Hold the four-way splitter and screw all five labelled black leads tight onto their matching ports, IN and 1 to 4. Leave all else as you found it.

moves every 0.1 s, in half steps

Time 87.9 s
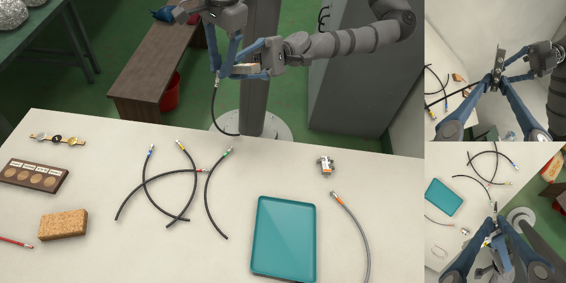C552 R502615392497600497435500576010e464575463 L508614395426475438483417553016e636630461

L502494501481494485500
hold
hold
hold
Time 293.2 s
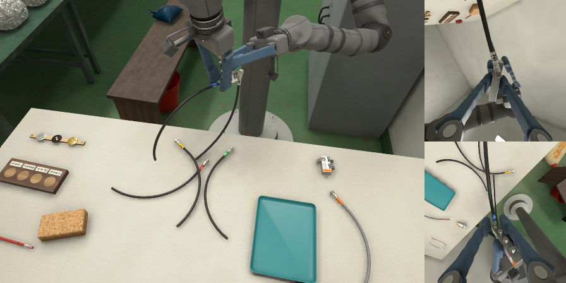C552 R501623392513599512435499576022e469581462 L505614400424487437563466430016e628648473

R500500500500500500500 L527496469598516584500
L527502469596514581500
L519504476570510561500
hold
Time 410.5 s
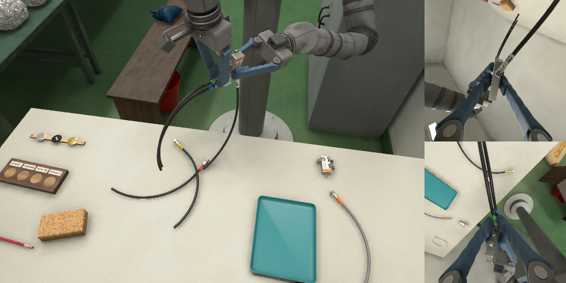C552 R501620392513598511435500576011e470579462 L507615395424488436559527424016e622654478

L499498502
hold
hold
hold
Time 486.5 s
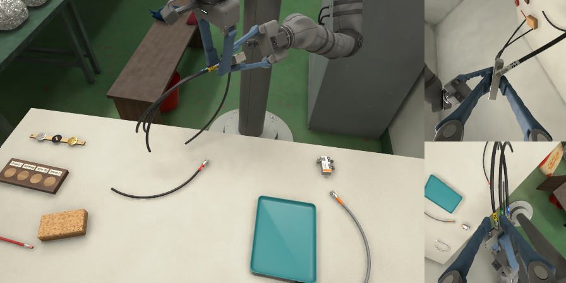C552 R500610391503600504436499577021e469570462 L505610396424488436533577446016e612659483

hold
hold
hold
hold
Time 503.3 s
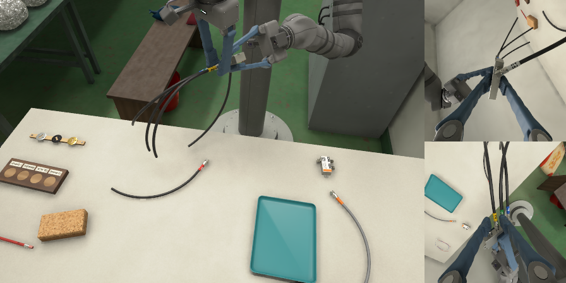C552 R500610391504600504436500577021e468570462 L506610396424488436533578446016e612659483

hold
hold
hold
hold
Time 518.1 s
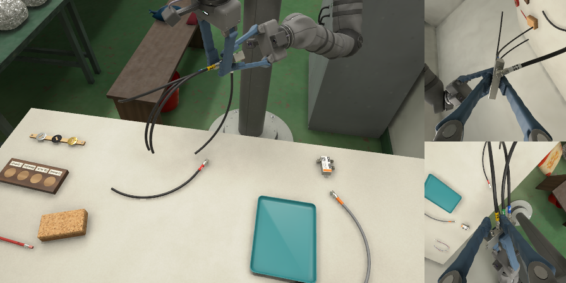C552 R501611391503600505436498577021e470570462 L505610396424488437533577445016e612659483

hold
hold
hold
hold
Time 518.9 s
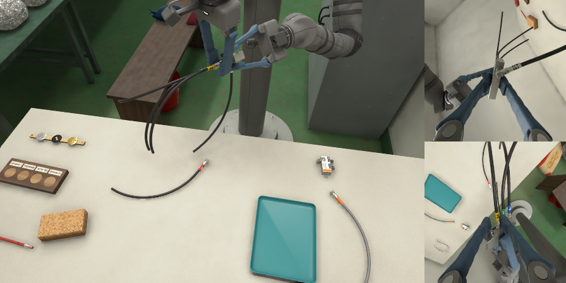C552 R501611391503600505436498577021e470570462 L505610396424488437533577445016e612659483

hold
hold
hold
hold
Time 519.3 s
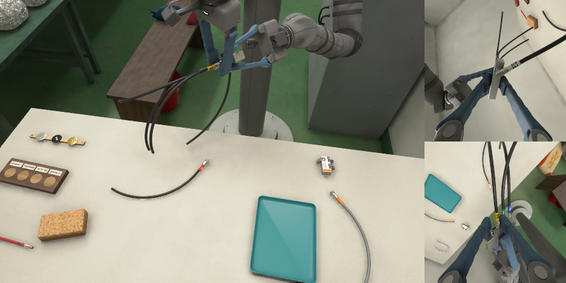C552 R501611391503600505436498577021e470570462 L505610396424488437533577445016e612659483

hold
hold
hold
hold
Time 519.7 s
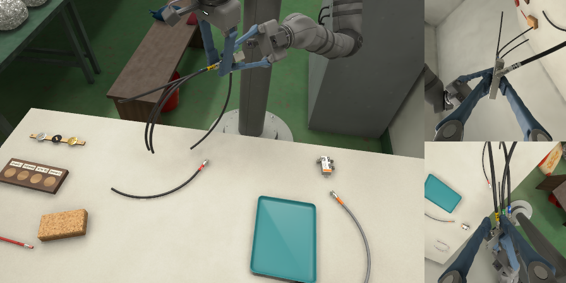C552 R501611391503600505436498577021e470570462 L505610396424488437533577445016e612659483

hold
hold
hold
L502498496493498496500
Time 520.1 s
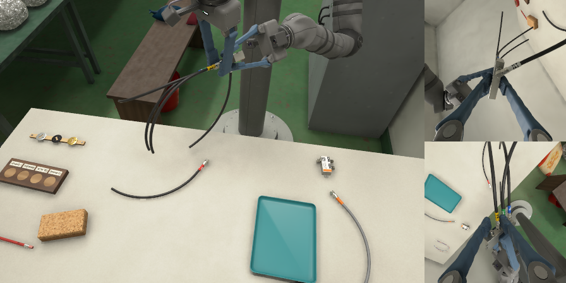C552 R501611391503600505436498577021e470570462 L505610396424488437533577445016e612659483

L503500495460492468500
L503500495424486438500
L504502493394482414500
L505504494381480400500e578434437
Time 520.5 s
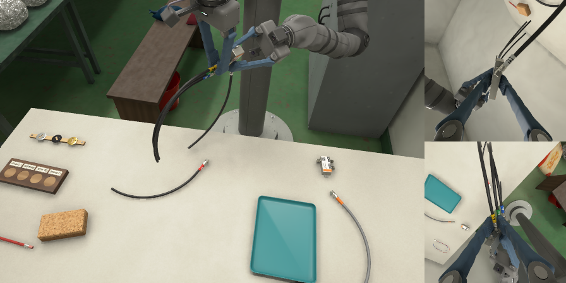C552 R500611391503600505436498577008e469570462 L506609396424487436551549429016e617655479

L502504496373478394500e576426436
L505506496370478390500e572418434
L505504496369478387500e566414437
L505504496379478395500
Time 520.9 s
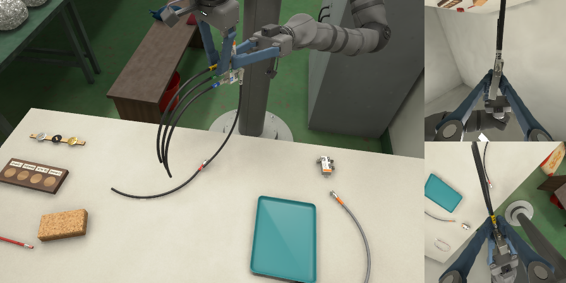C552 R501611391504600504436500576007e468571462 L506609395424486437564466431016e628645469

L505502496410484422500
hold
hold
R501498503504502500497
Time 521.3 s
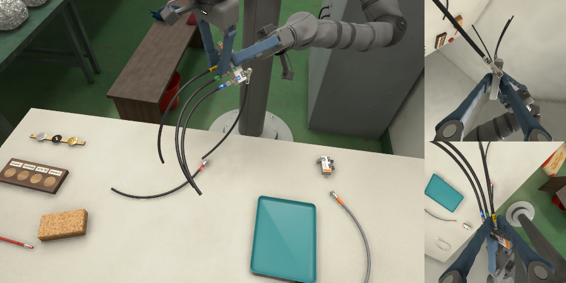C552 R501611391505600502435502576010e467571463 L507609395424488437549426455016e633637464

hold
hold
hold
R500500500503500499504
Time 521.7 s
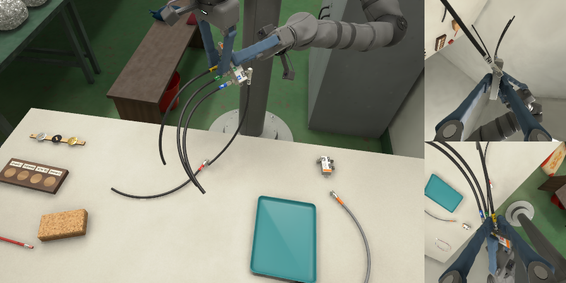C552 R501611391504600503436501577010e467571463 L507609395424488437548424456016e633637464

hold
hold
R499498502
hold
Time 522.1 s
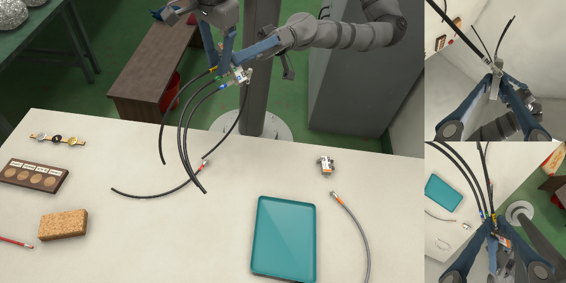C552 R501611391505600503435501576010e468571463 L507609395424488437548424456016e633637464

hold
R500500500
hold
hold
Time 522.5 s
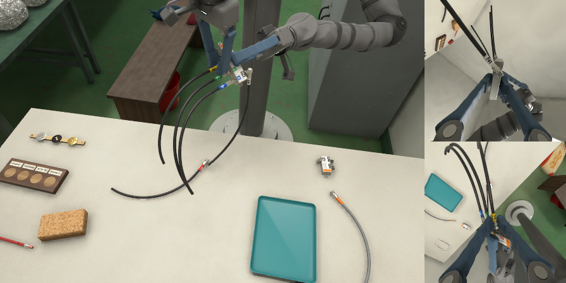C552 R501611391505600504436500576010e468570462 L507609395424488437548424457016e633637464

hold
R500500500502500501511
hold
hold
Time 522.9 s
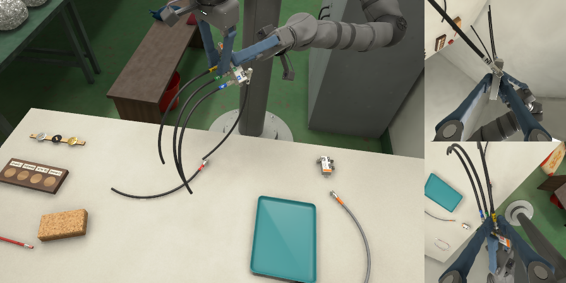C552 R501611391505600504436500576010e469570462 L507609395424488437548424457016e633637464

hold
hold
L500496500497500501500
hold
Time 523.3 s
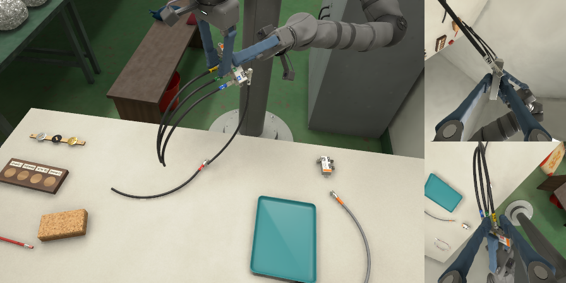C552 R501610391504600504436500576021e469570462 L507610395424488437548424457016e633637464

hold
L497498501518504518500
L496498503554510548500
L495500504590516578500
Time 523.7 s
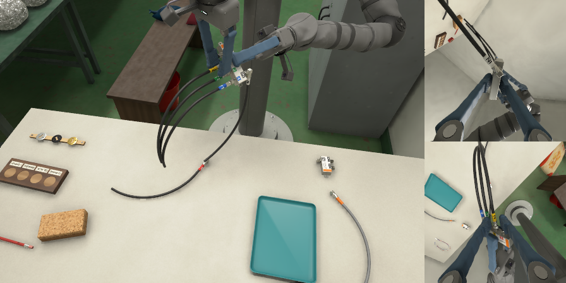C552 R501610391504600504436500577021e469570462 L507609395424487437552431451016e632638465

L495500504614518597500
L498502504624520605500
L498500504627520606500
L498500504626520608500
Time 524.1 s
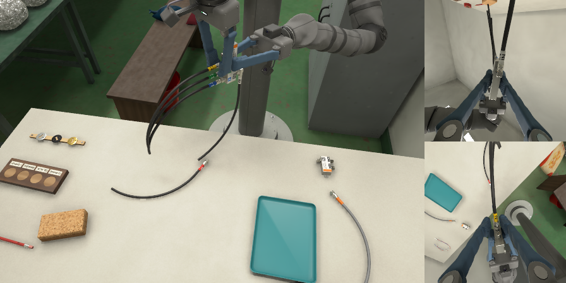C552 R501611391504600504436499576021e469570462 L506610395424487437563504423016e624650473

L498498504626520608500e426562561
L498498504608518592500e433550551
L499496502572512562500
L499496502
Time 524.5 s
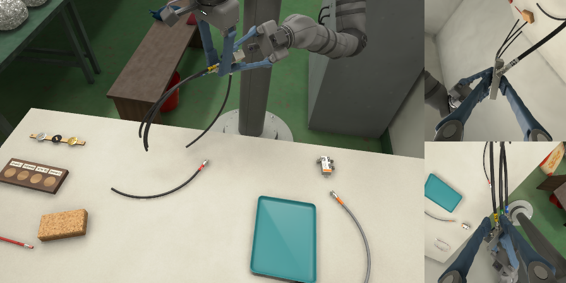C552 R501610391504600505436499577021e469570462 L506610396424488436538572442016e614658481

hold
hold
hold
hold
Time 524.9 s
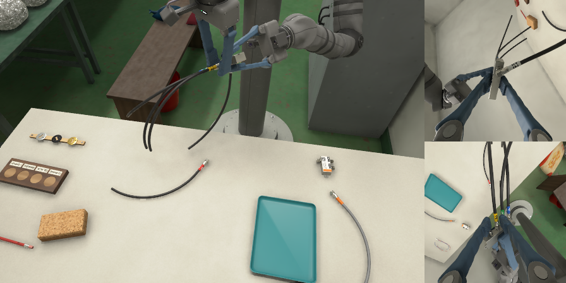C552 R501610391504600505436499577021e469570462 L506610396424488436533578446016e613659482

hold
R500504500498500499486
hold
hold
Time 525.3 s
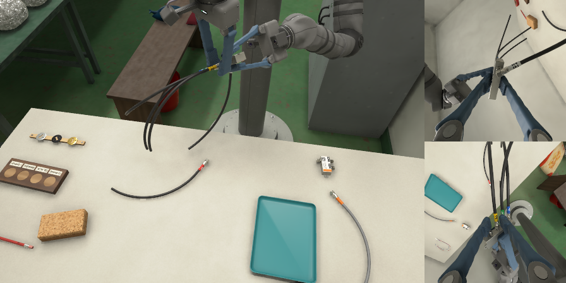C552 R501610391504600504436500577021e469570462 L506610396424488436533577446016e613659482

hold
hold
R502504501
hold
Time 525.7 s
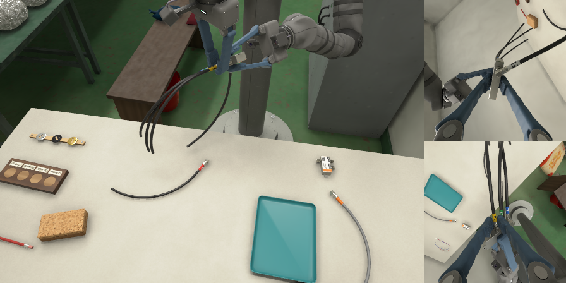C552 R500610391504600504436500577010e468570462 L506610396424488436533577446016e612659482

R502504501500500500497
R502504501500500500497 L496498503492500494500
R502504501500500500497 L497500501458494467500
R502504501500500500497 L498500499422488437500
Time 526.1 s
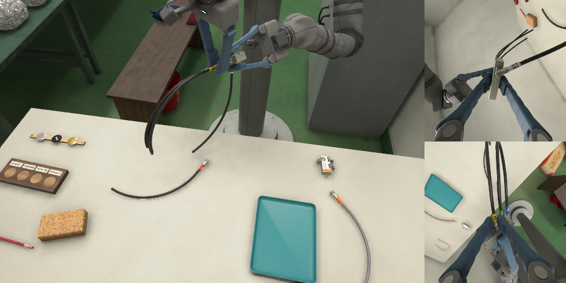C552 R500610391504600504436500577010e468570463 L506610396424488436536574443016e613658482

R502504501500500500497 L501500498393484411500
R504504500500500500497 L501500498377482398500
R504502500500500500497 L502500496373480394500
R502502501500500500497 L502500496371480393500
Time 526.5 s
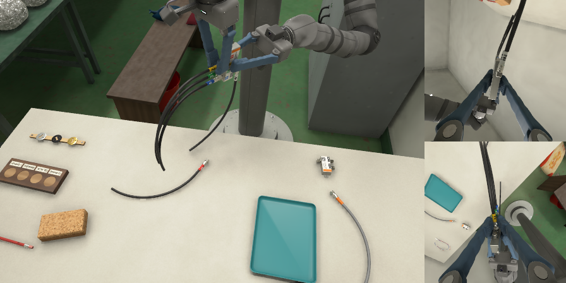C552 R500610391504600504436500577010e468570463 L506610395424487436563507423016e623650474

R502502501500500500497 L502498496371478393500
R502502501500500500497 L502498496379480399500
R502502501500500500497 L502498496411484425500
R503502499500500500497
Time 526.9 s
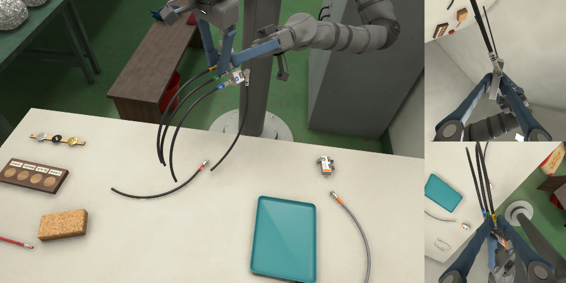C552 R500610391504600504435500576010e468570463 L506609395424487437553432449016e631640466

R502502501500500500497
R502502501500500500497
R502502501500500500497
R502502501500502500497
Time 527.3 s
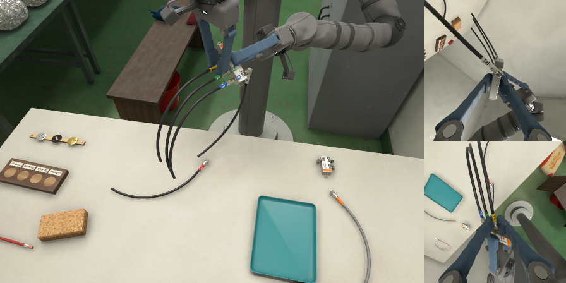C552 R500610391504600504435500576010e468570462 L506609395424488437548423457016e632638465

R502502501500502500497 L501498498499500502500
hold
hold
R500502500501500498497
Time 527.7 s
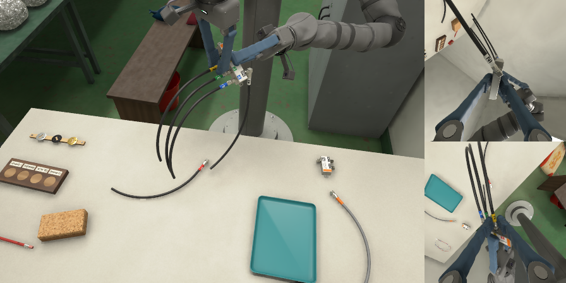C552 R501610391504600503436500577010e468570463 L507609395424487437548423458016e632638465

hold
hold
hold
hold
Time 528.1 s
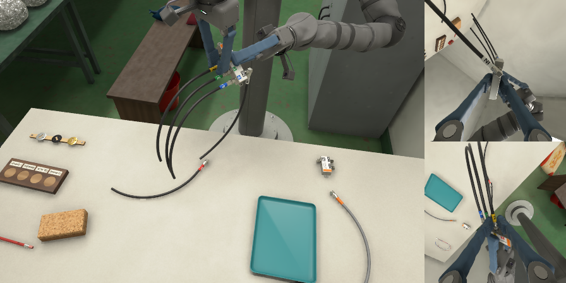C552 R501610391505600504436500577010e468570462 L507609395424487437548423457016e632638465

hold
hold
hold
hold
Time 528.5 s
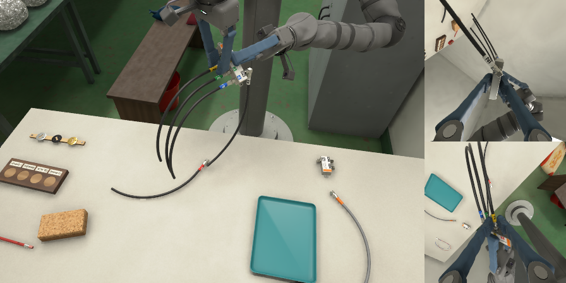C552 R501610391505600504436500577010e468570462 L507609395424487437548423457016e632638465

hold
hold
hold
hold
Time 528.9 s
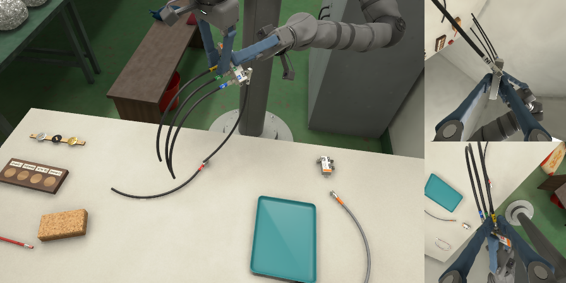C552 R501610391505600504436500577010e468570462 L507609395424487437548423457016e632638465

R499502502500500500511
hold
hold
hold
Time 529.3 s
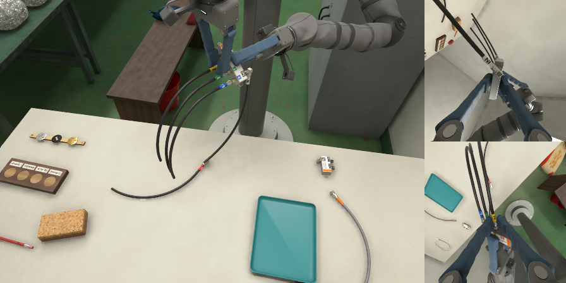C552 R501610391505600504436500577010e468570463 L507609395424487437548423457016e632638465

R500502500
L497496501
hold
hold
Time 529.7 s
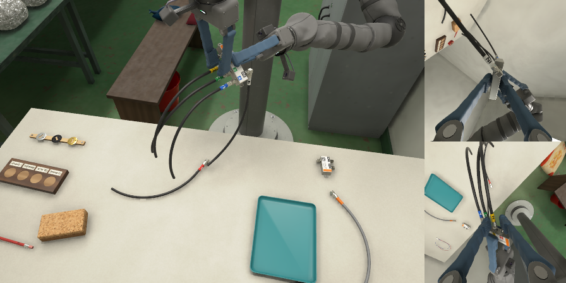C552 R500610391505600504436500577021e468570463 L507610395424488436548424457016e632638465

L497496501499502502500
L496498503526506524500e493510505
L496498503562512554500e479536523
L495500504596516584500e462560539
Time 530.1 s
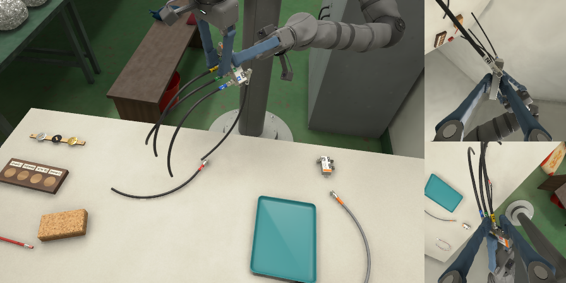C552 R500610391505600504436500577021e468570463 L506609395424488436554433449016e632639465

L495500504616520598500e448576552
L498502504624520605500
L498500504627520606500
L498500504628520609500
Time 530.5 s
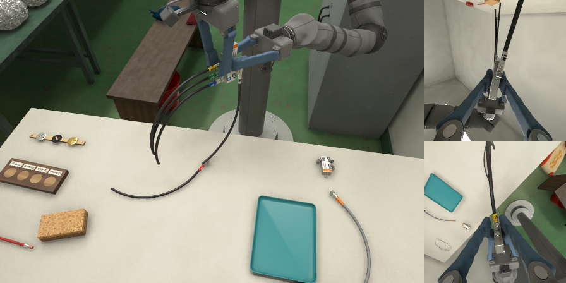C552 R501611391505600504436500577021e468571462 L506609396424488437563508423016e624650473

L498498504626520608500
L498498504602516586500
L499498502564510555500
hold
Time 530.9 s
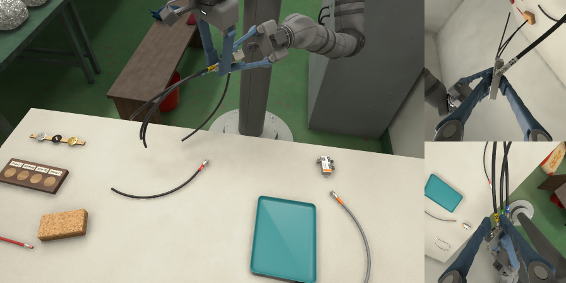C552 R500610391505600504436500577021e468570462 L505610396424488436537573443016e613659482

hold
hold
hold
hold
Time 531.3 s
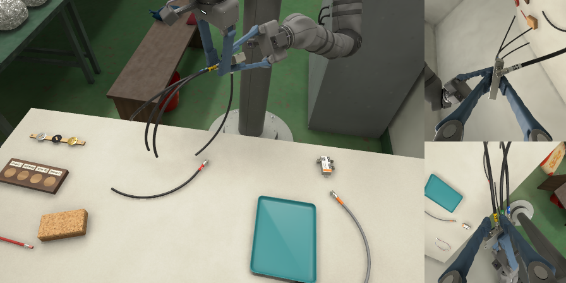C552 R500610391505600504436500577021e468570462 L506610396424488436533578446016e612659483

hold
R502504501500500500486
hold
hold
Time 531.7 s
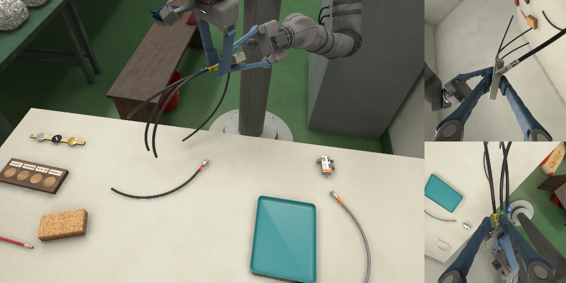C552 R500610391505600504436500577021e468570462 L506610396424488436533578446016e612659483

hold
hold
hold
hold
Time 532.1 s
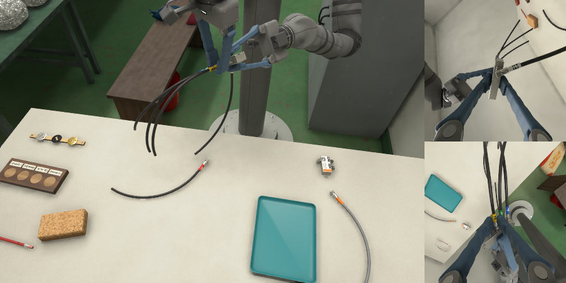C552 R500610391504600504436500577010e468570463 L506610396424488436533578446016e612659483

hold
L497498501493500496500
L497498501462496469500
L498500499426490439500
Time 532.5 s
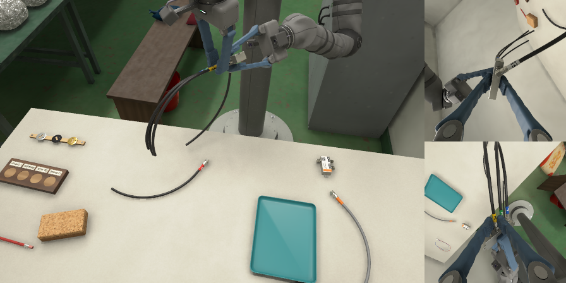C552 R500610391504600504436500577010e468570463 L506610396424487436536574444016e612659483

L501500498395484412500
L501500498379480399500e578434437
L502500496373480394500e576426436
L502500496371480393500
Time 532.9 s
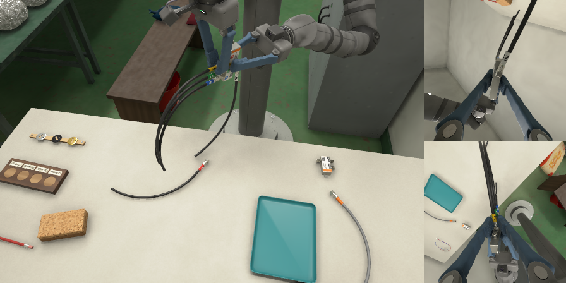C552 R500610391505600504436500577010e468570463 L506610395424487436563510423016e623651474

L502498496371480393500
L504498497375480397500
L504498497407484423500
hold
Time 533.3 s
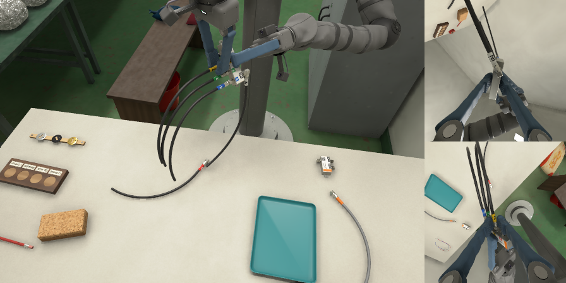C552 R500610391505600504436500577010e468570463 L506610395424487437554433449016e631640466

hold
hold
L499498497
hold
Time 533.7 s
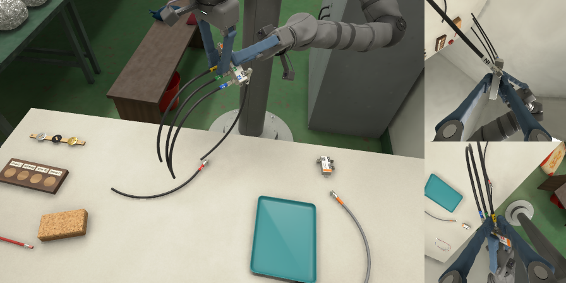C552 R501611391505600504436500577010e468570462 L507610395424488437548424457016e633637465

hold
hold
hold
hold
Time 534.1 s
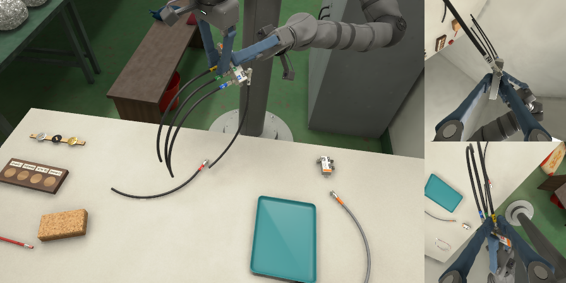C552 R501611391505600504436500577010e468570462 L506610395424488437548424457016e633637465

hold
hold
hold
hold
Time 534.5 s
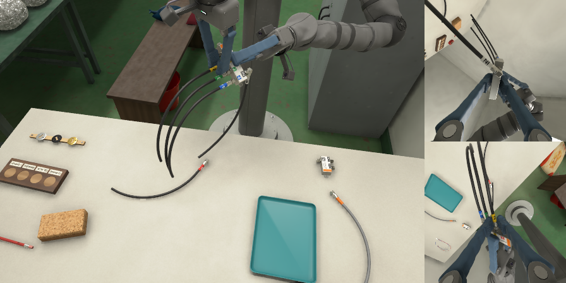C552 R501611391505600504436500577010e468570462 L506610395424488437548424457016e633637465

hold
hold
hold
hold
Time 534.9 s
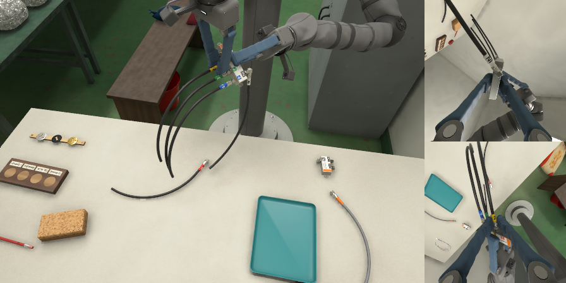C552 R501611391505600504436500577010e468570462 L506610395424488437548424457016e633637465

hold
hold
hold
hold
